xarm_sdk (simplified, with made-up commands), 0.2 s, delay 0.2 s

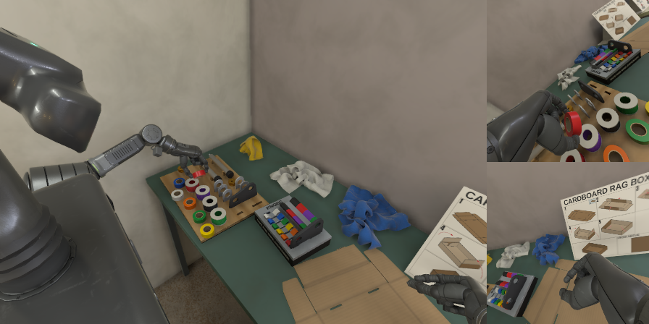R 519 -235 210, -5 78 -62, 95 -14 -26, 3, tips 15 33 124, 16 60 125, 6 44 74, -10 40 66, -21 39 60. L 383 474 135, 12 -21 -97, -92 35 -19, 28, tips 15 -17 124, 15 -75 125, 6 -44 64, -10 -41 57, -21 -41 52. Base. Camera 71 -235 741, 48 64 -60, 79 -61 -3
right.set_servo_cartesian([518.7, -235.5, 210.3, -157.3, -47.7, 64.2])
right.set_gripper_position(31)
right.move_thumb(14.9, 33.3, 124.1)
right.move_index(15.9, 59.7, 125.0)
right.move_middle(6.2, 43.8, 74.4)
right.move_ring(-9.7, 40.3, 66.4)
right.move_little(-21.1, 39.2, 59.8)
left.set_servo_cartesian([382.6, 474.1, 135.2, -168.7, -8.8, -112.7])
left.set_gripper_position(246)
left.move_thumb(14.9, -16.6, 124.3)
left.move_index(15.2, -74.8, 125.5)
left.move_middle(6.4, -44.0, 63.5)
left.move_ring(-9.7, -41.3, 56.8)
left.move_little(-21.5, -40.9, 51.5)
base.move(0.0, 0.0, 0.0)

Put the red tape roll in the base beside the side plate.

right.set_servo_cartesian([518.9, -235.6, 210.2, -157.3, -47.7, 64.3])
right.move_thumb(15.1, 32.6, 123.9)
right.move_index(15.9, 59.6, 124.8)
right.move_middle(6.2, 44.1, 74.3)
right.move_little(-20.6, 39.3, 59.2)
left.set_servo_cartesian([420.6, 344.6, 138.2, -166.1, -25.8, -111.8])
left.set_gripper_position(115)
left.move_thumb(16.1, -34.7, 121.2)
left.move_index(17.0, -57.4, 122.1)
left.move_middle(6.4, -45.0, 62.5)
left.move_ring(-10.7, -42.3, 55.8)
left.move_little(-21.5, -41.9, 50.5)
base.move(0.1, 0.0, 0.0)
